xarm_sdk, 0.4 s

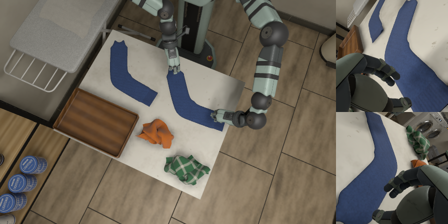R 412 88 94, 0 -1 -100, 81 59 -1, 31, tips 13 18 105, 20 61 105, 5 61 105, -9 34 56. L 550 371 81, -1 -1 -100, -5 100 -1, 30, tips 13 -18 105, 20 -61 105, 5 -61 105, -9 -34 56. Base. Camera 864 267 1065, -24 -12 -96, -41 91 -1
right.set_servo_cartesian([412.0, 88.4, 94.3, -179.6, 0.3, 126.0])
right.set_gripper_position(322)
right.move_thumb(12.7, 17.6, 104.6)
right.move_index(19.8, 60.7, 105.3)
right.move_middle(5.1, 60.8, 105.3)
right.move_ring(-8.5, 33.8, 55.8)
left.set_servo_cartesian([549.7, 371.3, 80.6, -179.5, -0.6, -177.3])
left.set_gripper_position(317)
left.move_thumb(12.7, -18.0, 104.7)
left.move_index(19.8, -60.7, 105.3)
left.move_middle(5.2, -60.6, 105.2)
left.move_ring(-8.6, -33.8, 55.8)
base.move(0.0, 0.0, 0.0)

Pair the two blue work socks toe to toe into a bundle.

right.set_servo_cartesian([411.1, 89.0, 87.8, -179.6, -0.2, 126.0])
right.set_gripper_position(323)
right.move_thumb(12.8, 17.8, 104.7)
right.move_index(19.7, 60.9, 105.0)
right.move_middle(5.1, 60.4, 104.8)
right.move_ring(-8.5, 34.5, 55.4)
left.set_servo_cartesian([549.3, 371.3, 75.2, -179.5, -0.5, -177.3])
left.set_gripper_position(316)
left.move_thumb(12.8, -17.8, 104.7)
left.move_index(19.7, -60.9, 105.0)
left.move_middle(5.2, -60.3, 104.8)
left.move_ring(-8.6, -33.1, 55.8)
base.move(0.0, 0.1, 0.0)
